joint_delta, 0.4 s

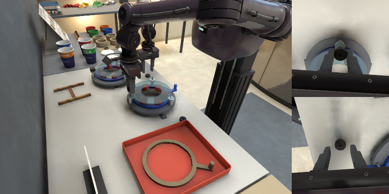R joints 112 60 -126 138 -71 -5 73, 312 -221 47, 0 0 -100, 100 1 0, 42. L joints 105 8 -109 83 -75 17 164, 498 -2 103, 0 0 -100, -1 -100 0, 26. Torso joints 717. Base. Camera 714 591 519, -35 -73 -59, -90 43 1

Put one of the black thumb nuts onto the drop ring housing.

R500500501502500500502500 L489498495496507491499483 B500500500
